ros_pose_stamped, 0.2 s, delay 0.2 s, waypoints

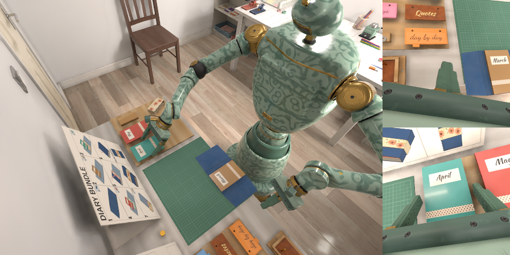R 724 -214 38, 68 -1 -73, -2 -100 0, 100. L 513 302 90, 65 -18 -74, -27 -96 0, 0. Base. Camera 879 345 870, -36 -50 -79, -81 58 0
right_pose: {position: {x: 0.7245, y: -0.2142, z: 0.0383}, orientation: {x: 0.930, y: -0.011, z: 0.367, w: 0.002}}
right_gripper: {position: 0.1002}
left_pose: {position: {x: 0.5131, y: 0.3015, z: 0.0902}, orientation: {x: 0.924, y: -0.128, z: 0.358, w: 0.050}}
left_gripper: {position: 0.0000}
base: {forward: 0.0000, left: 0.0000, turn_left: 0.000}

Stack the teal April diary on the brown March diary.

right_pose: {position: {x: 0.7244, y: -0.2144, z: 0.0387}, orientation: {x: 0.931, y: -0.013, z: 0.365, w: 0.002}}
right_gripper: {position: 0.0822}
left_pose: {position: {x: 0.5138, y: 0.3008, z: 0.0905}, orientation: {x: 0.925, y: -0.123, z: 0.357, w: 0.048}}
base: {forward: -0.0001, left: 0.0000, turn_left: 0.000}
